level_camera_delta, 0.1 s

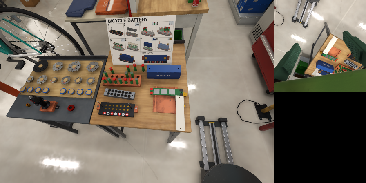R 335 321 41, 0 100 0, -80 0 -60, 104. Camera 727, -11 88 47, 99 12 0

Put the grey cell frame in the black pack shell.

R500521500
